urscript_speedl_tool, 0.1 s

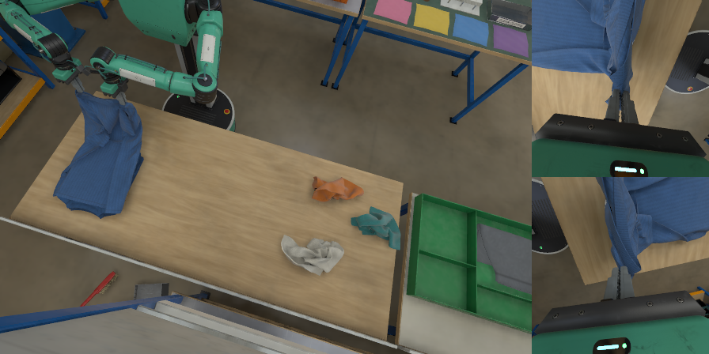R -741 1023 806, -3 99 -13, -28 -13 -95, 3. L -548 1022 750, -4 99 -14, 27 14 95, 5. Base. Camera 2123, 7 93 37, 100 -8 0

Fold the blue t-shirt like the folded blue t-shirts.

speedl(in_tool([-0.001, -0.010, -0.007, 0.00, 0.00, 0.00]), a=5) # right
rq_move(242) # right
speedl(in_tool([0.001, 0.010, -0.007, 0.00, 0.00, 0.00]), a=5) # left
rq_move(255) # left
set_base([0.000, 0.000, 0.00])
